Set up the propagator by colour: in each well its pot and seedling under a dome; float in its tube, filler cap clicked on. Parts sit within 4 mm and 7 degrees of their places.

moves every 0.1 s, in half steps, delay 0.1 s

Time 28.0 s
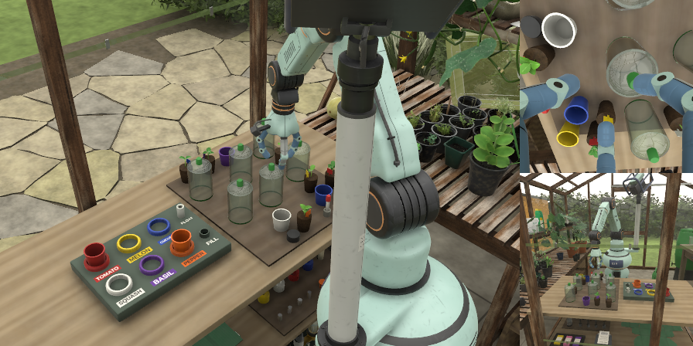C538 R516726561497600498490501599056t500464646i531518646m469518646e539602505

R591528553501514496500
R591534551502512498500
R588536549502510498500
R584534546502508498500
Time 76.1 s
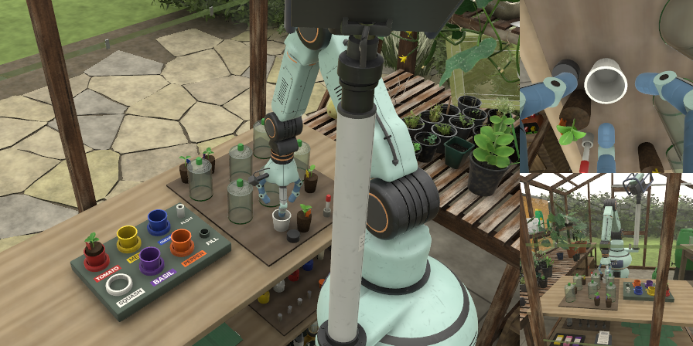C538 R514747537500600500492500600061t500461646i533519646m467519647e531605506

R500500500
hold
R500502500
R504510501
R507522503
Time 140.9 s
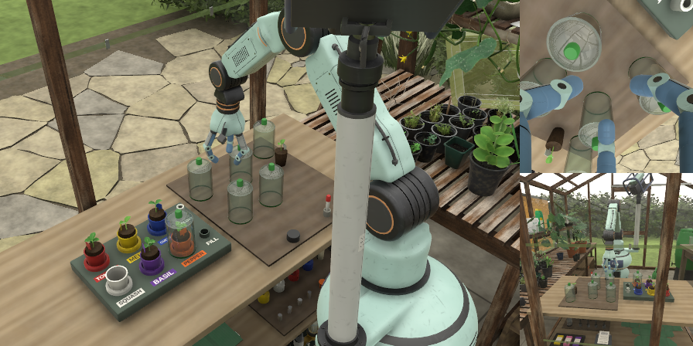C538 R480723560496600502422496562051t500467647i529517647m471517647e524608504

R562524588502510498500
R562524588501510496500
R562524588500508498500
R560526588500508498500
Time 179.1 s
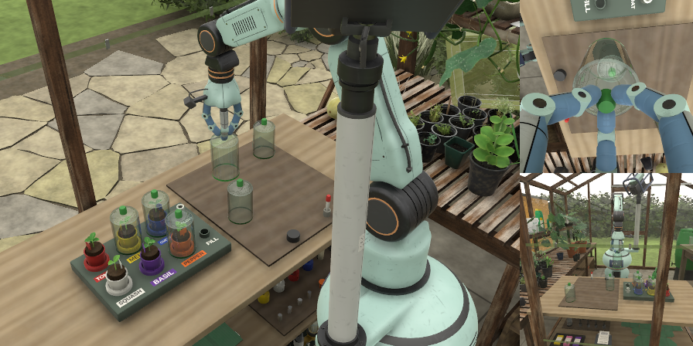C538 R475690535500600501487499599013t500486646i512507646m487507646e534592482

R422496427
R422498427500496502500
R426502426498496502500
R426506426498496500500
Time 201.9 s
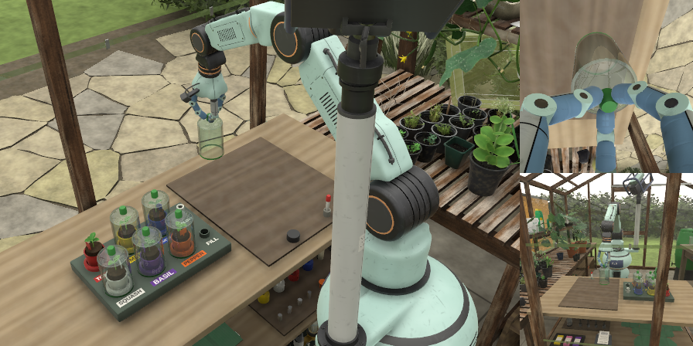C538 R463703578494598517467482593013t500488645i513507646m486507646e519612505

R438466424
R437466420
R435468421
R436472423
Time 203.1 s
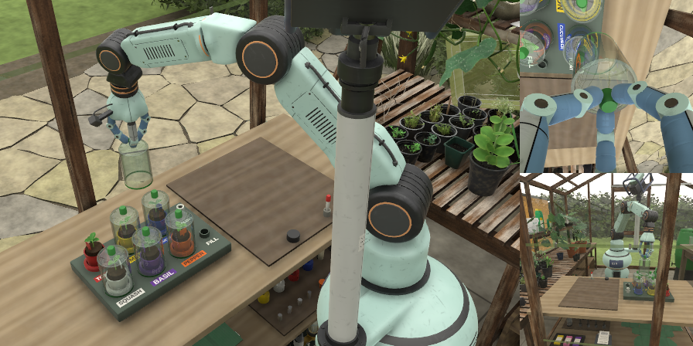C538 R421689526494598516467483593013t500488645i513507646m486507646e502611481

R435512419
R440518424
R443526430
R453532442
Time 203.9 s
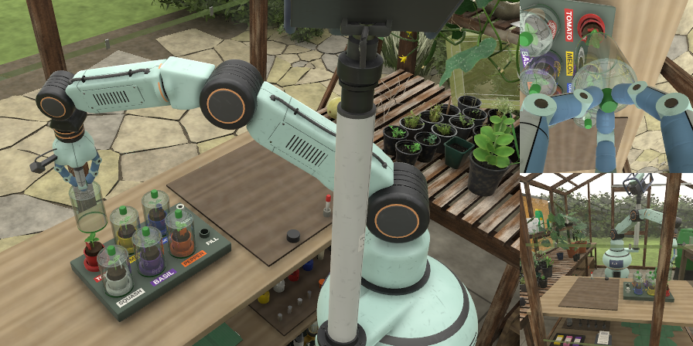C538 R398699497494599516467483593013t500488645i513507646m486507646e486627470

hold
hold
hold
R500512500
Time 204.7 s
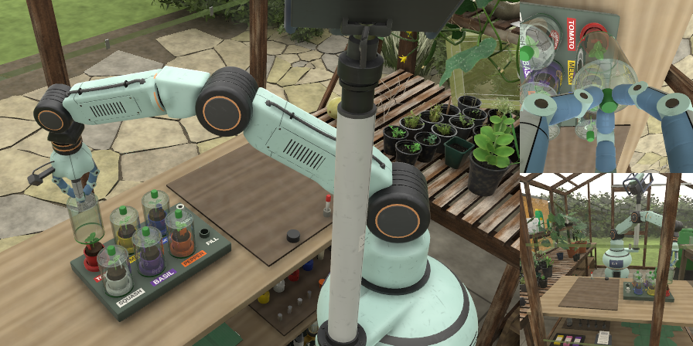C538 R397706495495599515467484593013t500488645i513507645m486507646e484630469

R500562500
R500562500
R500560500
R500552500
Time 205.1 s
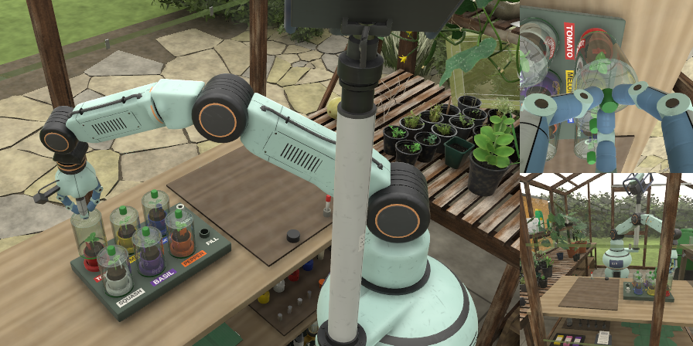C538 R397719495495599515467484593013t500488645i513507645m486508646e482634470

R500542500500500500500
R502532500
R502520500
R500510500
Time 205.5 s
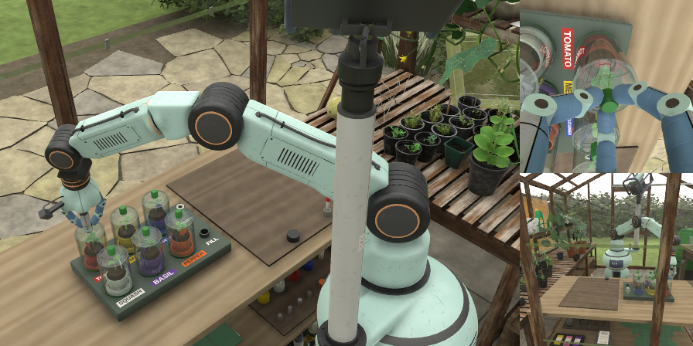C538 R397729495495599515467484593013t500488645i513507645m486508646e480639470

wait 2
Rt500505498i491497496m510495495
Rt500502500i497499499m504498499
Rt500499500i501500500m499501500
Rt500497500i503501500m497502500
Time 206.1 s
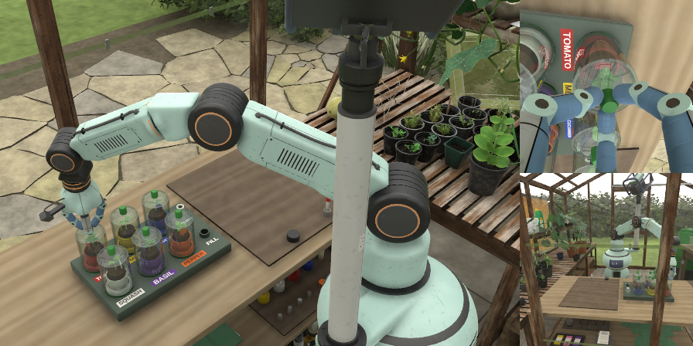C538 R397730495495599515467484593014t500488645i514508646m486508646e480639470

R500504500t500496500i503502500m497502500
hold
Rt500496500i500501500m499500500
hold
Rt500497501
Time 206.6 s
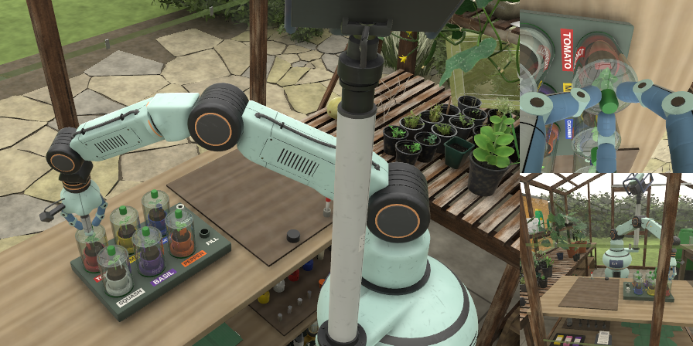C538 R397730495495599515467484593020t500485645i517510646m483510646e480639470

Rt500497501
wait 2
R500480500t500497502
R502458500
R511438504t500498501i501500500m500501500
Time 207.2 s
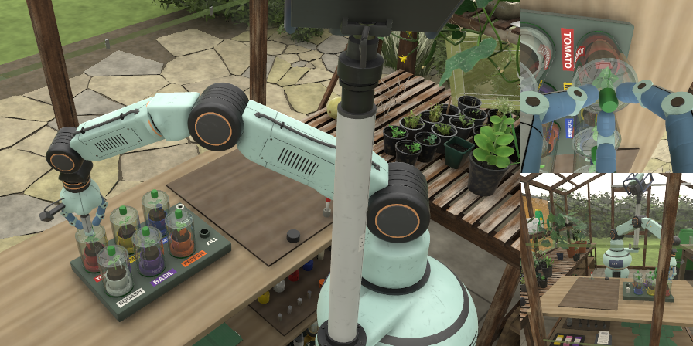C538 R397729495495599515467484593022t500482645i516510646m483510646e480638470

R528432510500498498500t500498500m499501500
R558450522498496498500t500498500i502501500
R586474532498494498500i501501501
R599488538498492498500i501501501
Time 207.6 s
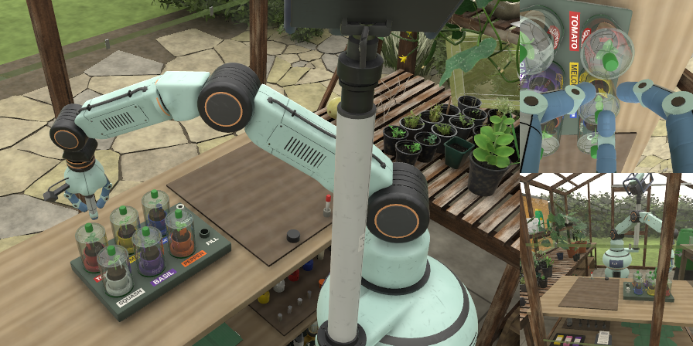C538 R403717498495599514465485593025t500480646i517510646m482510646e487626471

R601494537498490498500
R601498537498488498500
R599498538498488498500
R599498538495488497500
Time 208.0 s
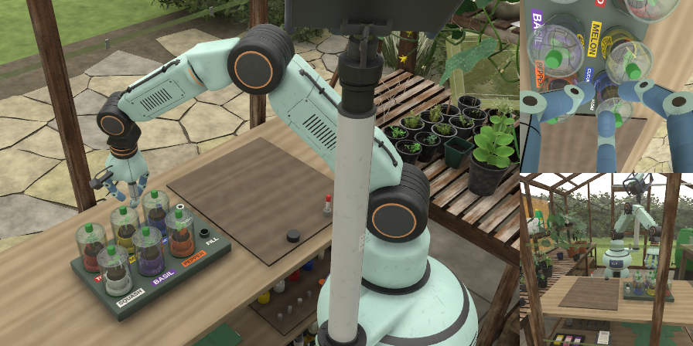C538 R425715506494599513458486590026t500479646i518511647m482511646e501610475

R599500538495488497500
R599504538497486496500
R596508536497486496500
R596514536497486496500
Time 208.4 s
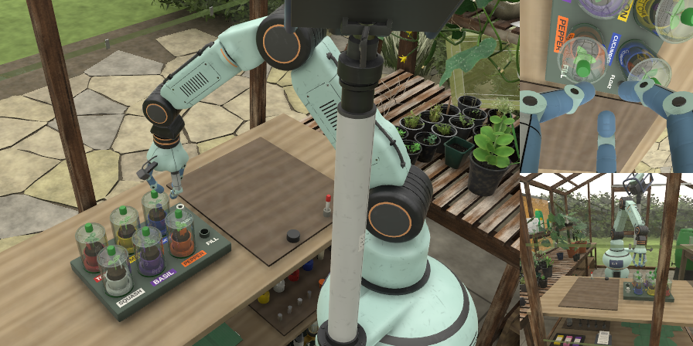C538 R448715514494599510449489585027t500479646i518511647m482511646e514601479

R597518538497486496500
R596522536498486498500
R596524536498486498500
R596526536497484496500
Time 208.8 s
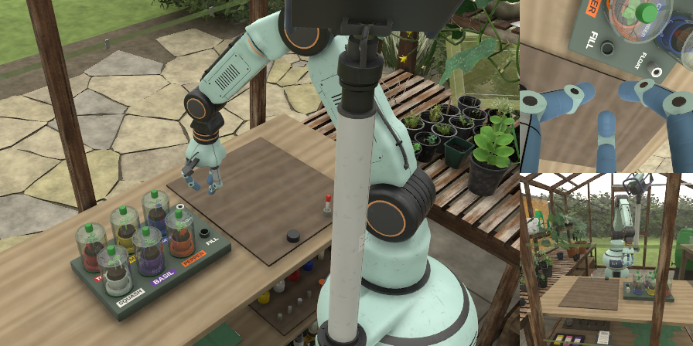C538 R469719521494600507440491580027t500479646i518511647m482511646e523596482

R594528536497484496500
R592528535497486496500
R596528536497486496500
R596530536497486496500
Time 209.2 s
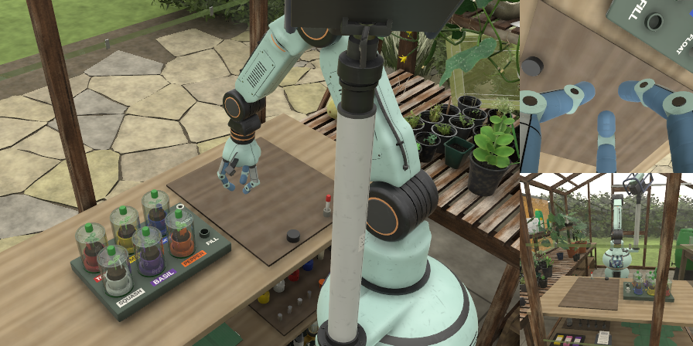C538 R490725529495600504431494572027t500479646i518511647m482511646e530595487

R594530536499486496500
R594530536499488496500
R594528534499488496500
R594528534499488496500
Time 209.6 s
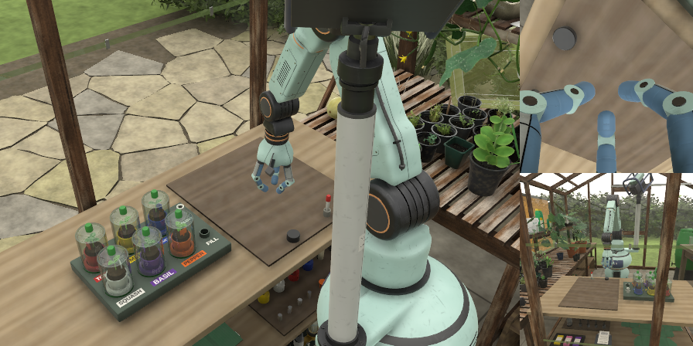C538 R511732537497600502424496565027t500479646i518511647m482511646e537596495

R594530534499488496500
R590528533497490496500
R586526534500492498500
R575524529500494498500
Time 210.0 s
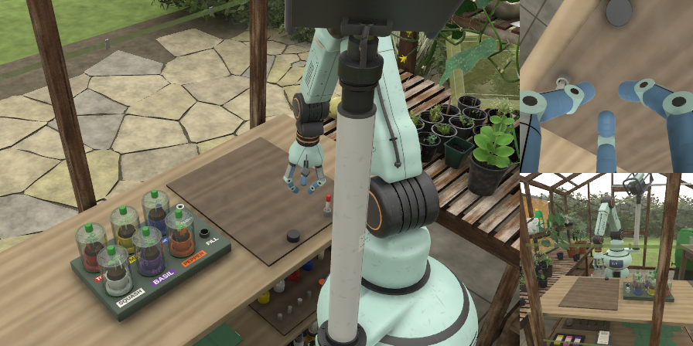C538 R532738544499600500419499558027t500479646i518511647m482511646e544599504

R562520523500496498500
R547514517502496498500
R534510511
R517506507
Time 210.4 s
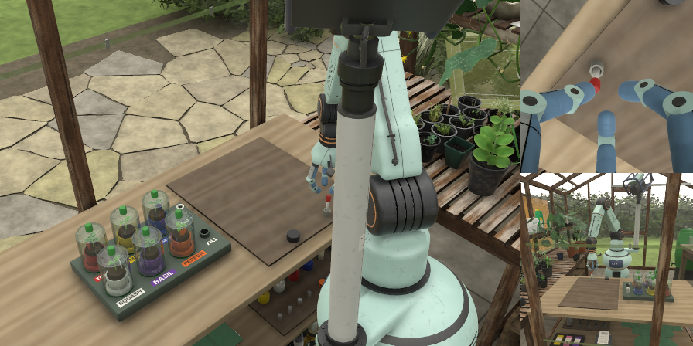C538 R546742549499600500416499555027t500479646i518511647m482511646e551602510

R505502503500500498500
hold
hold
R500514500
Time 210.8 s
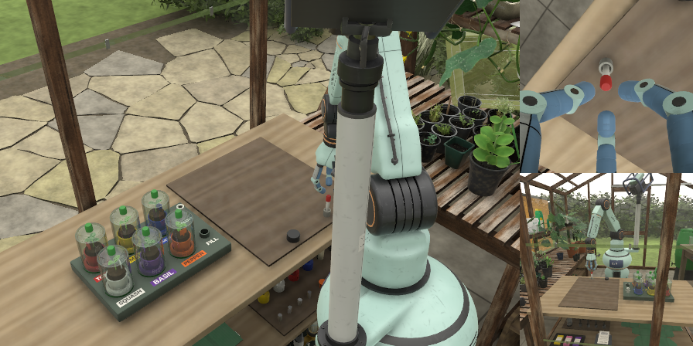C538 R549743550500600500416500555027t500479646i518511647m482511646e552603511

R502528500
R500534500
R500534500
R500528500
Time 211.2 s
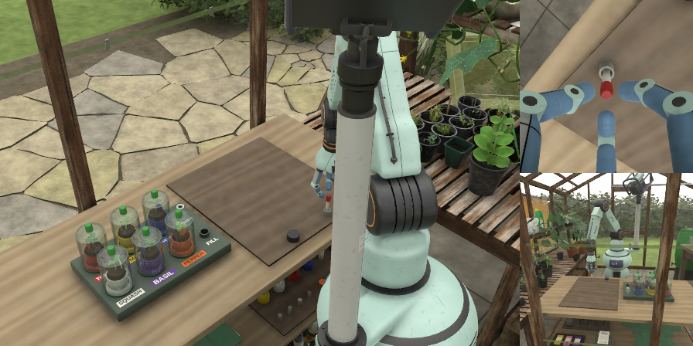C538 R549748550500600500416500555027t500479646i518511647m482511646e551606515

R500518500
R500510500
hold
hold
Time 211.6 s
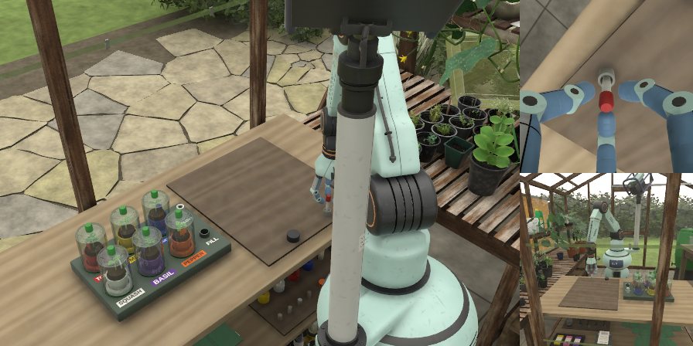C538 R549753550500600500416500555027t500479646i518511647m482511646e551609518

hold
Rt500509500i496498500m508495500
hold
Rt500504500i496497500m504498500
Rt500503500i496497500m503498500
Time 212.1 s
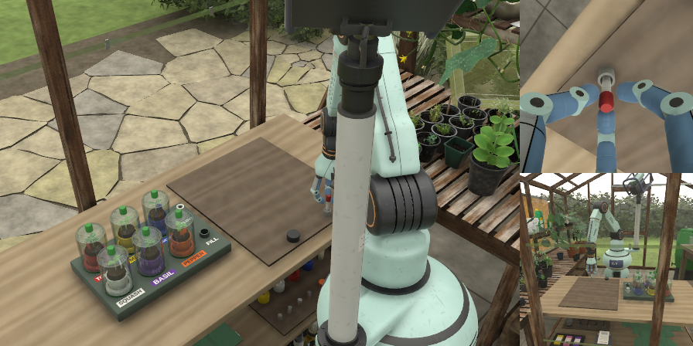C538 R549753550500600500416500555017t500486646i516509647m487508647e551610518

Ri496497500m502499500
Rt500501500i498499499
Rt500503498i495497497m505497497
Rt500506496i491495494m509495494
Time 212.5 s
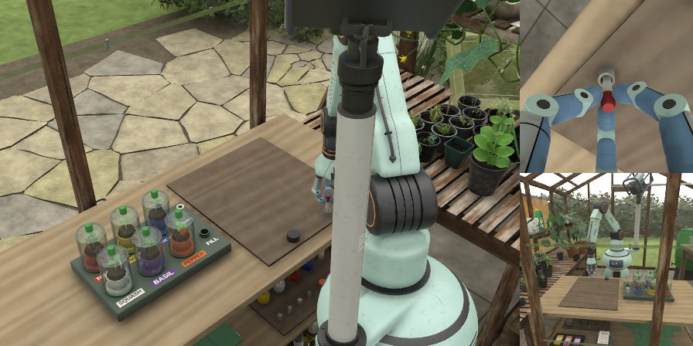C538 R549753550500600500416500555012t500487647i513507647m488507647e551609518

Rt500507496i490494494m510494494
Ri490495495
Rm509495495
hold
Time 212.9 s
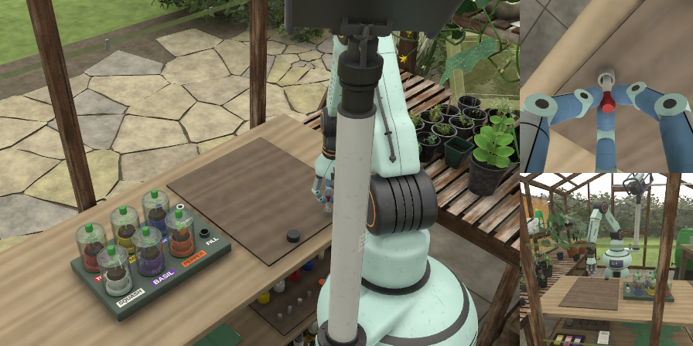C538 R549753550500600500416500555010t500488645i512507646m490505646e551610518

Ri491495495
R500488500
R500470500
R494448499500498500500
R486430498
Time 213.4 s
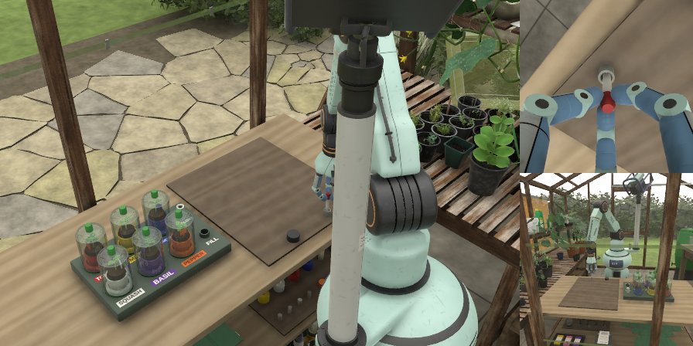C538 R549749550500600500416500555010t500488645i512506646m490505646e551607516

R461430496500492500500
R426450493500482500500
R402468493498472500500
R396478493498466500500
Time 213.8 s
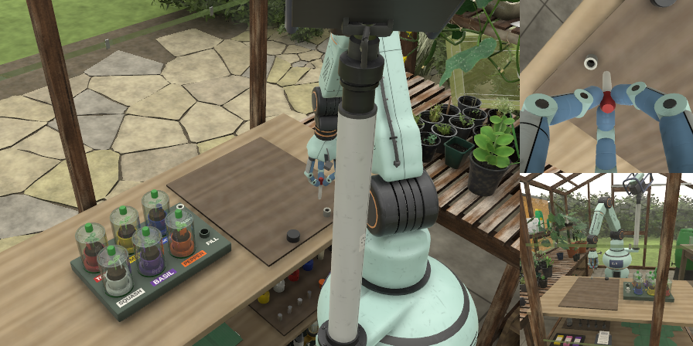C538 R540736549500600501412500548010t500488645i512506646m490505646e548599505

R400482491500464502500
R405486490500464502500
R410486491500464500500
R414486493500464500500
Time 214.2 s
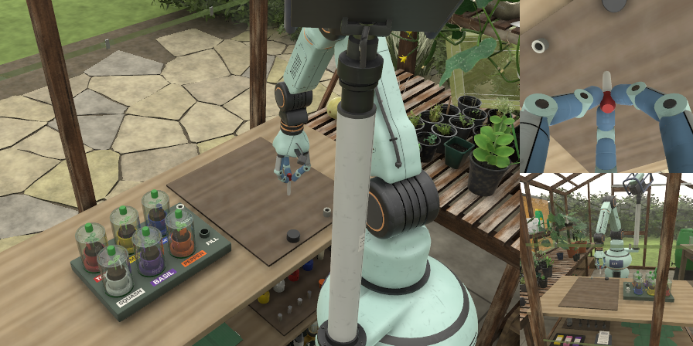C538 R518732547500600500403500524010t500488645i512506646m490505646e539599501

R416486492498464502500
R420488492498464502500
R420490492500464502500
R418494492500464502500
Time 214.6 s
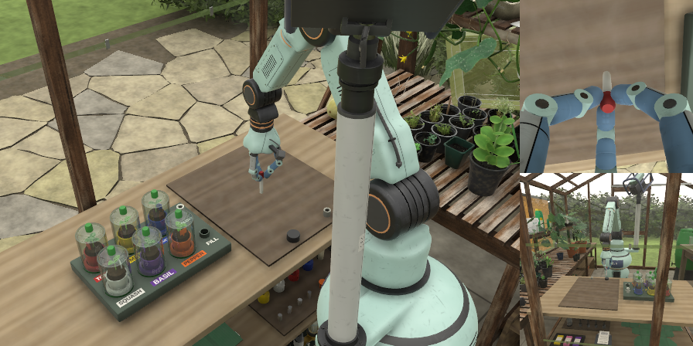C538 R499729546500600500400500496010t500488645i512506646m490505646e531601499

R418496494500464500500
R418496494500464500500
R414496493500464502500
R410496491500464502500
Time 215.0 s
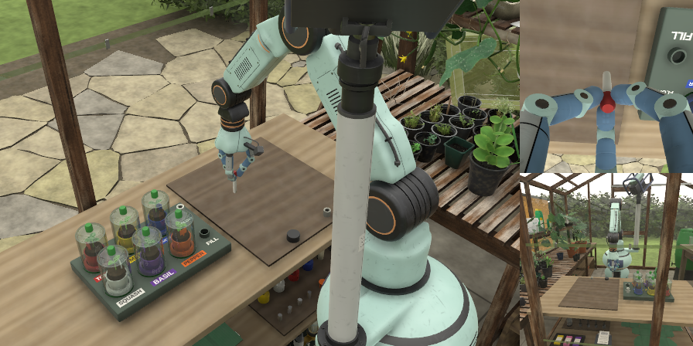C538 R481727545501600500405501469010t500488645i512506646m490505646e522605498

R407496490500464500500
R405496490500466500500
R410496491498472502500
R422496494498478502500
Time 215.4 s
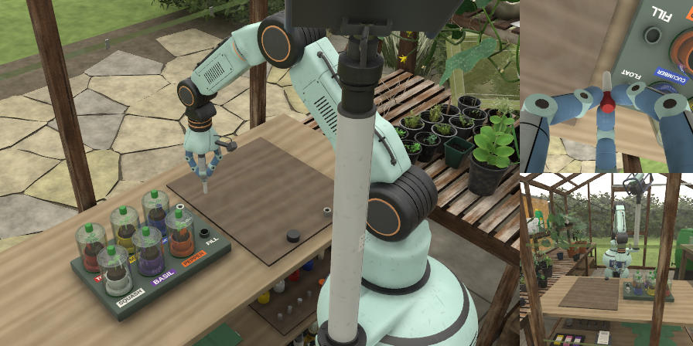C538 R460726543501600500417501444010t500488645i512506646m490505646e512612497

R441498495500484502500
R455500497500490502500
R471498498500494500500
R488500498
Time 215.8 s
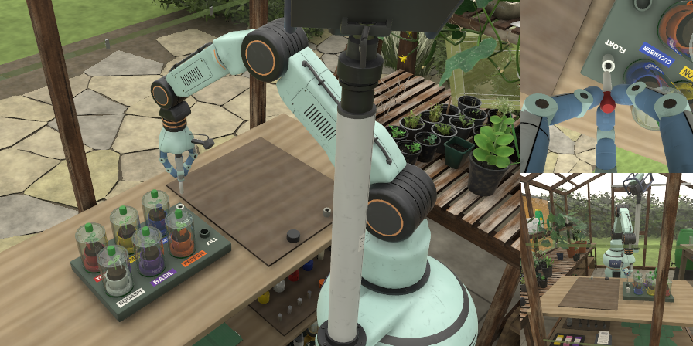C538 R446726542500600500425500434010t500488645i512506646m490505646e505618497

hold
hold
hold
R504514501
